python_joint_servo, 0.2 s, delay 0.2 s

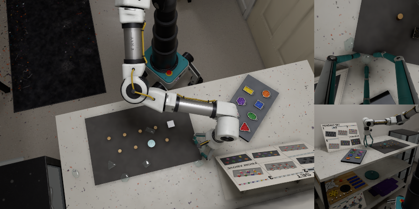R joints 45 44 -56 86 54 -95 -94, 571 -386 17, -7 -15 -99, -61 79 -8, 48, tips 0 -30 200, 27 15 200, -26 15 200. Torso joints 448. Base. Camera 544 -661 1242, -21 22 -95, 74 67 -1
arm.servo_j([0.782, 0.770, -0.985, 1.495, 0.940, -1.652, -1.648])
arm.gripper.move(0.048)
arm.move_thumb(0.000, -0.030, 0.200)
arm.move_index(0.027, 0.015, 0.200)
arm.move_middle(-0.026, 0.015, 0.200)
torso.move(0.448)
base.move(0.000, 0.000, 0.000)

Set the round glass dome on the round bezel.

arm.servo_j([0.782, 0.770, -0.986, 1.494, 0.940, -1.652, -1.648])
arm.gripper.move(0.023)
arm.move_thumb(0.000, -0.017, 0.197)
arm.move_index(0.012, 0.007, 0.197)
arm.move_middle(-0.012, 0.007, 0.196)
